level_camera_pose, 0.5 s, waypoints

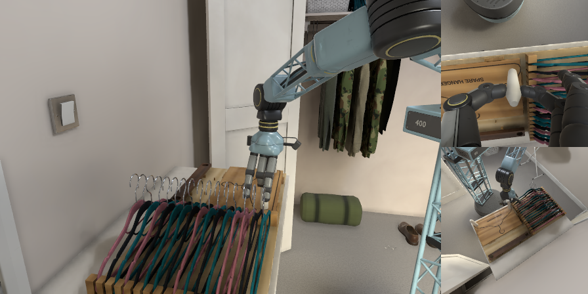R 138 416 937, -3 100 -4, -39 -5 -92, 21, tips 0 -25 157, 30 94 176, 0 19 160, -30 98 175. Base. Camera 541, 0 30 96, 100 1 0
R535604484497600496461495408021t500500500i500500500m500500500r500500500 B500500500

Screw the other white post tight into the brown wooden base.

R534605484495600498419495442006t500512495i500500501m500481490r500497501
